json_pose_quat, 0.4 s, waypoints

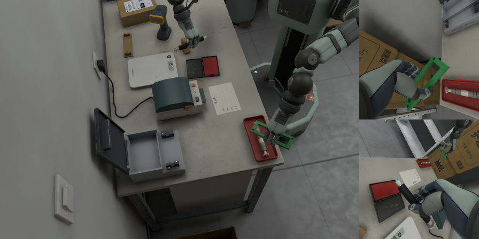R 478 -274 171, -4 -6 -100, 41 91 -7, 13, tips 13 23 105, 18 48 106, 4 48 105, -11 47 102. L 683 189 179, -1 0 -100, -100 -2 1, 43, tips 13 -12 104, 17 -68 105, 4 -68 106, -10 -67 102. Base. Camera 1225 292 1153, -37 -35 -86, -58 81 -8
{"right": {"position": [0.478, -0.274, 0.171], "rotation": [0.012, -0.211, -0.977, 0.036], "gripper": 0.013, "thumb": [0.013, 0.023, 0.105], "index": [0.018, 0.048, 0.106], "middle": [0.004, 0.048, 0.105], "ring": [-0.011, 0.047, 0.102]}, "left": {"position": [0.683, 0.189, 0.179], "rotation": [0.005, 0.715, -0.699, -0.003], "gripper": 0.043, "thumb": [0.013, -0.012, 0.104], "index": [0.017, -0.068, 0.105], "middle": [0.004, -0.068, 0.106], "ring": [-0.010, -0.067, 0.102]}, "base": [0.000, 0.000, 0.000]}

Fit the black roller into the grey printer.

{"right": {"position": [0.446, -0.190, 0.140], "rotation": [0.003, 0.009, -1.000, 0.019], "gripper": 0.000, "thumb": [0.013, 0.038, 0.100], "index": [0.017, 0.039, 0.103], "middle": [0.004, 0.044, 0.103], "ring": [-0.010, 0.045, 0.102]}, "left": {"rotation": [0.005, 0.715, -0.699, -0.002], "gripper": 0.028, "thumb": [0.013, -0.034, 0.100], "index": [0.017, -0.056, 0.104], "middle": [0.004, -0.063, 0.105], "ring": [-0.011, -0.064, 0.101]}}
